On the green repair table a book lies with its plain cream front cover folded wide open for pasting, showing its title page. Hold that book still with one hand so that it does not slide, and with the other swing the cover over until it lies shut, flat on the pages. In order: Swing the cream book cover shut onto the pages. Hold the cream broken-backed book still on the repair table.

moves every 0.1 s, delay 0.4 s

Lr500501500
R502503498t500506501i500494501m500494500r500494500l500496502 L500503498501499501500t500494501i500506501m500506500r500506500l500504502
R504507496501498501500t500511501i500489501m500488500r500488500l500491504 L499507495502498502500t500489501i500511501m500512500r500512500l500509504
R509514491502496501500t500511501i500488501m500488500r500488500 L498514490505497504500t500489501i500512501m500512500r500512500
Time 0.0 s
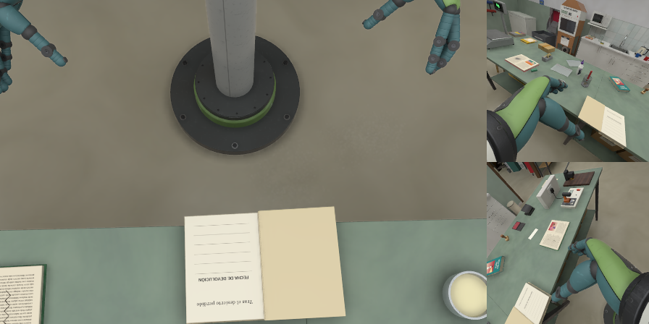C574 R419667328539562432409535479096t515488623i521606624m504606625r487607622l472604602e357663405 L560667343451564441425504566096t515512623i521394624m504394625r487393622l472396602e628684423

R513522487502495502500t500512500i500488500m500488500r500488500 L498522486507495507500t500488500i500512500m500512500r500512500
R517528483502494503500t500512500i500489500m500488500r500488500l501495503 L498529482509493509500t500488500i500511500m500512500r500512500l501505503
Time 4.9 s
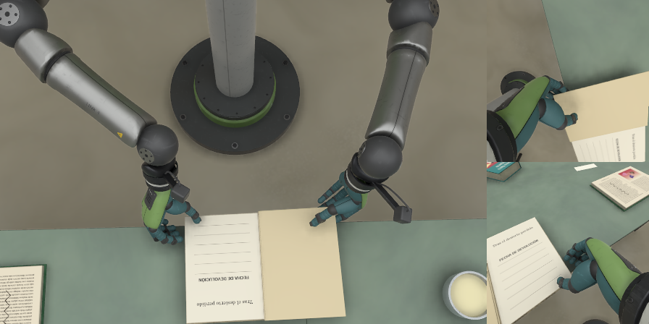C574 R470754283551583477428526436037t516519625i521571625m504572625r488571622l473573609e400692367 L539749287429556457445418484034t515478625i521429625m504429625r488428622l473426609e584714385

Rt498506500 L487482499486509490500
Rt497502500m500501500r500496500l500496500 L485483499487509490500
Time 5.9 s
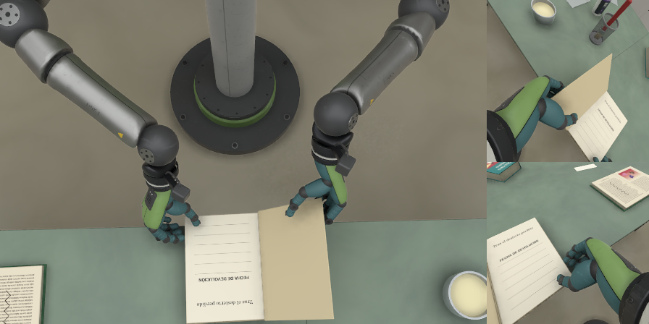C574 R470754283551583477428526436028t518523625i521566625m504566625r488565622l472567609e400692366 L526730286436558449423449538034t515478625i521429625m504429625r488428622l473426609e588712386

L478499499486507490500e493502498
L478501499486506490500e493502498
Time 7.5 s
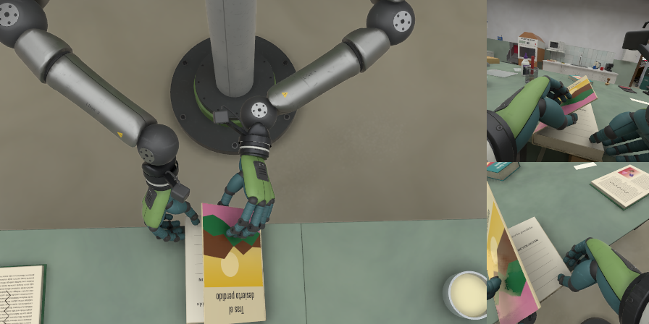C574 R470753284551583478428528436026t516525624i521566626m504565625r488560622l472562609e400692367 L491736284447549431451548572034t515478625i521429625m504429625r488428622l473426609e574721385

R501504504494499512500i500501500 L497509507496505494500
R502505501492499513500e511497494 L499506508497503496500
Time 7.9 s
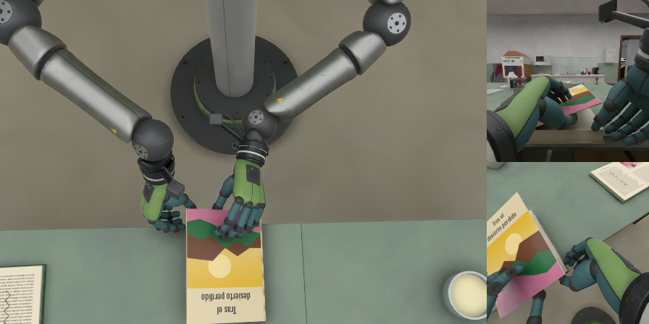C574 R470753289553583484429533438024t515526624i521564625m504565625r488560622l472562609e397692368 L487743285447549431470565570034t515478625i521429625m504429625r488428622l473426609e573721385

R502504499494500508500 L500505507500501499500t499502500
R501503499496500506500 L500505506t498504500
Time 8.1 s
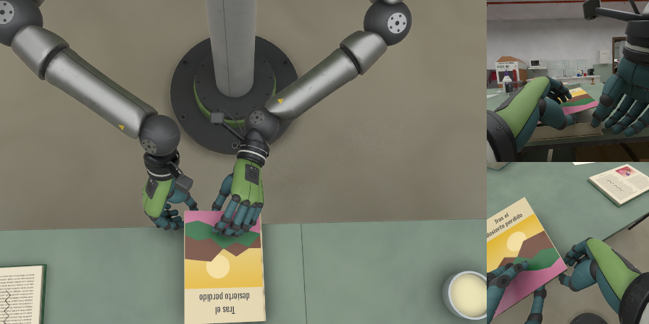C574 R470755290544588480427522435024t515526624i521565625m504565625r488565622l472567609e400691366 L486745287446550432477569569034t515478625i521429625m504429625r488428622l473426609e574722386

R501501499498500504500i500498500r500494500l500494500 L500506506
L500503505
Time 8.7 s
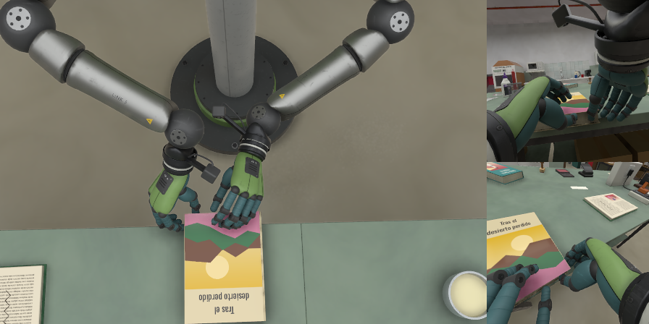C574 R470756289530591470425502434025t515526624i521565625m504565625r488565622l472567609e404692365 L486748291446550432479570568034t515478624i521429625m504429625r488428622l473426609e575724388

Rt501504500
Rt501500500i500504500m500504500r500505500l500505500 L500500500t500503500i500497500m500496500r500497500l500497500
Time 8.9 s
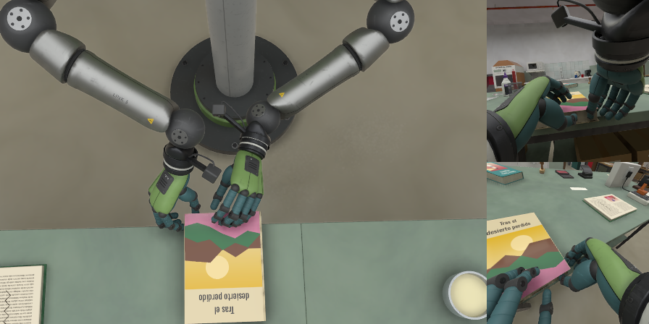C574 R470756289529591470425502434024t515525624i521564625m504565625r488560622l472562609e404692365 L485748292446550432479570568035t515479624i521429625m504429625r488428622l473426609e575724388

R497497502t501493500i500509500m500509500r500509500l500509500 L503497504t500509500i500491500m500491500r500491500l500491500
R492492505t501485500i500514500m500514500r500512500l500514500 L508492508t500514500i500486500m500486500r500486500l500486500
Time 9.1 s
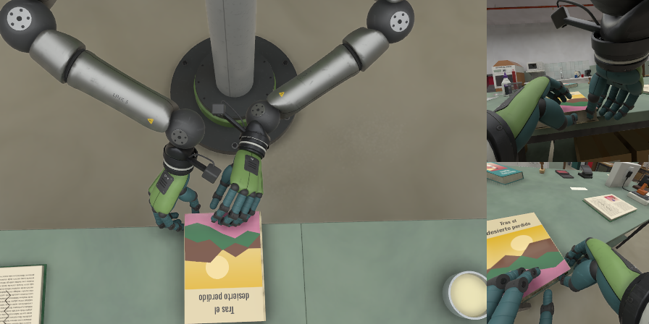C574 R470756289529591470425502434024t515525624i521564625m504565625r488561622l472563609e404692365 L486748292446550432479570568034t515478624i521429625m504429625r488428622l473426609e576724388

R488484509t500481500i500517500m500517500r500513500l500517500 L513485514t500515500i500485500m500486500r500486500l500486499e521492504
R485479512t500484500i500516500m500516500r500514500l501515499 L516479518e527489505
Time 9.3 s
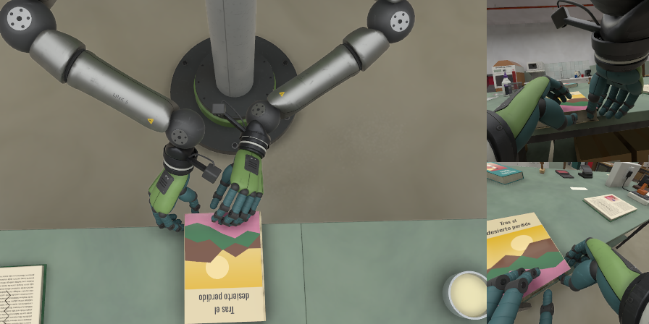C574 R470756289529591470425502434024t514526624i521565625m504565625r488566622l472568609e404692365 L486748292446550432479570568034t515478624i521429625m504429625r488428622l473426609e576724388

R484474512m500510500r500512500 L517475519e528488507
R484472511 L517472519e527486507
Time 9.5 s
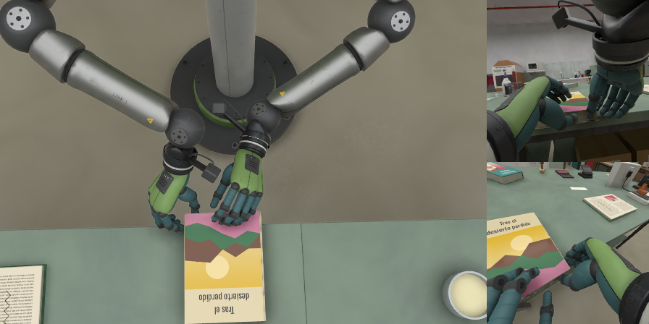C574 R469755289529591470425502434033t515523624i521571625m504571625r488572622l472574609e402691365 L487747293446550432479570568045t515483624i521423625m504423625r488422622l472420609e578724389

R486472511 L516470518r500499500
R487473510e484484507 L514472516
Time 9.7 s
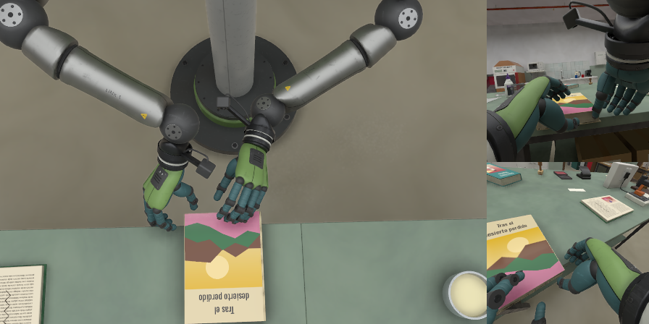C574 R466751292529591470425502434056t515511624i521582626m504582625r488580622l472586610e398689367 L490743297446550432479570568064t515492624i521413625m504414625r487413622l472410609e584721390

R491479507 L511478511
R494486504 L507486507
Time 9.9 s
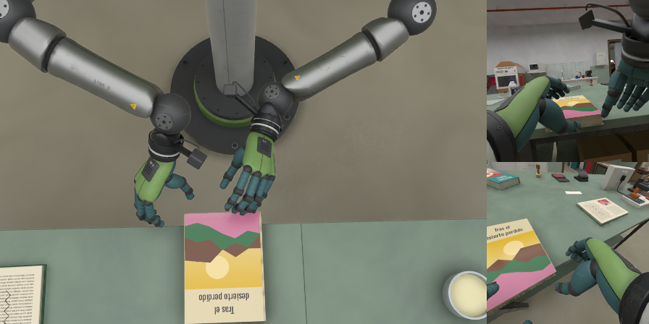C574 R464747294529591469425502434067t515506624i521588626m504588625r488587622l472591609e395687368 L493739300446550432479570568069t515495624i521411625m504411625r487411622l472408608e587720391

R497493502 L503493503
hold
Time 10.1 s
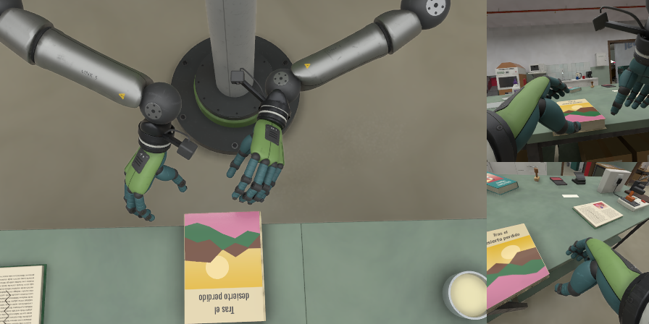C574 R460741296529591469425502434070t515504624i521589626m504589625r487590622l473592608e391684369 L496733304446550432479570568070t515496624i521411625m504411625r487411622l472408608e593717393

hold
L500500500
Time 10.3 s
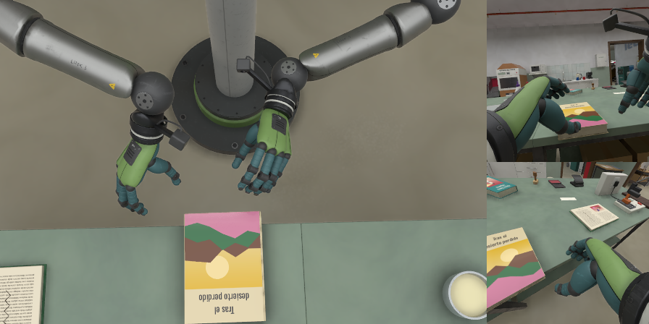C574 R458736298529591469425502434070t515504624i521589626m504589625r487590622l473592608e388681371 L499728307446550432479570568070t515496624i521411625m504411625r487410622l472408608e597714394

hold
hold
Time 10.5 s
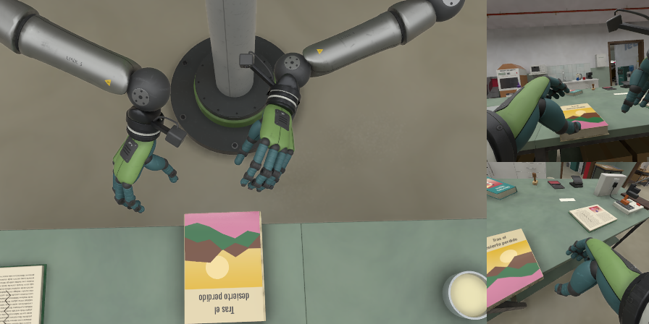C574 R457734298529591470425502434070t515504624i521589626m504589625r487590622l473592608e387680371 L500726308446550432479570568070t515496624i521411625m504411625r487410622l472408608e598713395

hold
hold
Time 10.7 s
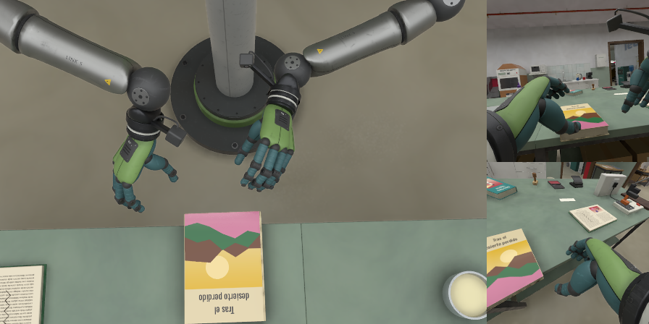C574 R457734298529591470425502434070t515504624i521589626m504589625r487590622l473592608e387680371 L500726308446550432479570568070t515496624i521411625m504411625r487410622l472408608e598713395

hold
hold
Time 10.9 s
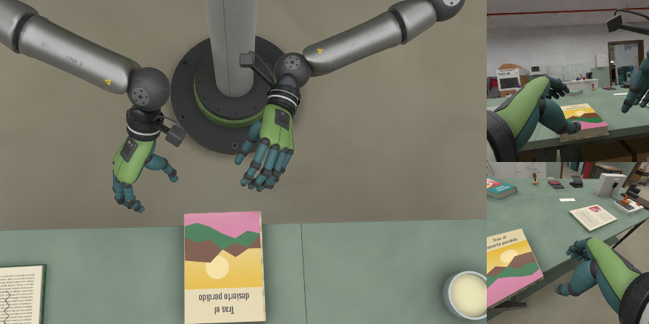C574 R457734298529591470425502434070t515504624i521589626m504589625r487590622l473592608e387680371 L500726308446550432479570568070t515496624i521411625m504411625r487410622l472408608e598713395

hold
hold
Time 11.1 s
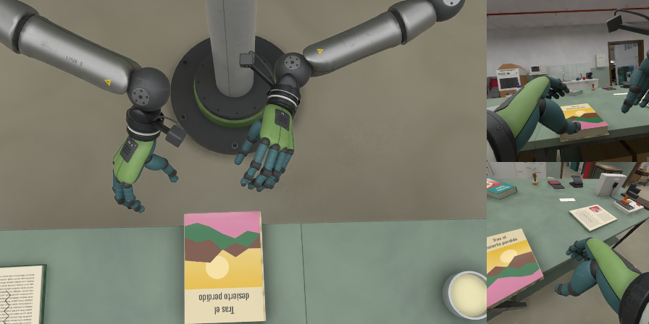C574 R457734298529591470425502434070t515504624i521589626m504589625r487590622l473592608e387680371 L500726308446550432479570568070t515496624i521411625m504411625r487410622l472408608e598713395

hold
hold
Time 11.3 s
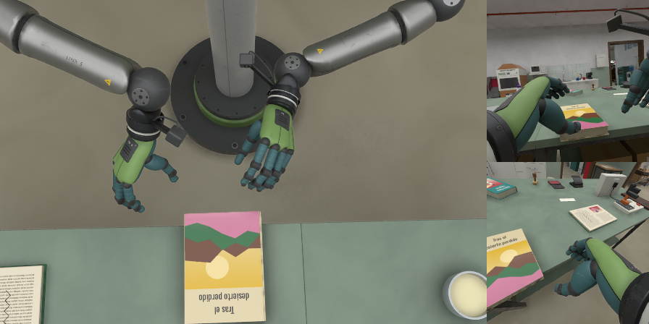C574 R457734298529591470425502434070t515504624i521589626m504589625r487590622l473592608e387680371 L500726308446550432479570568070t515496624i521411625m504411625r487410622l472408608e598713395

done
